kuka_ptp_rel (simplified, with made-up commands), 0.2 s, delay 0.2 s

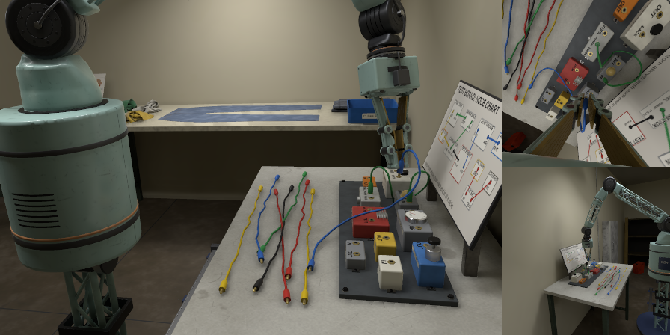R joints 73 50 105 -39 30 115, 161 -771 176, -29 -11 -95, 45 -89 -3, 12. Torso joints 348. Base. Camera -886 -612 501, 93 18 -31, 17 -98 -5

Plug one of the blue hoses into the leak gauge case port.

PTP_REL {A1 0.11, A2 1.97, A3 -0.57, A4 -3.55, A5 -0.47, A6 3.21}
GRIP(0.0)
